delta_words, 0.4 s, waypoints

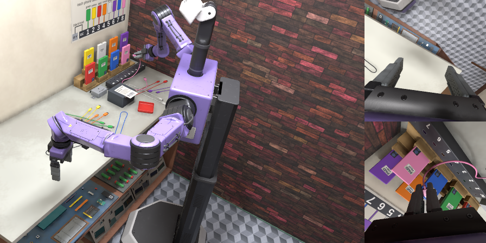R -94 1052 2025, -72 54 43, 12 71 -70, 11. L -271 1016 965, 0 100 0, -16 0 -99, 94. Base. Camera 1215, 11 59 80, 98 -18 0

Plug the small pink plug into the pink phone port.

R left 4 up 21 away 22 tipaway 33 ccw 18 tipright 8 close 11 L right 0 B500500500
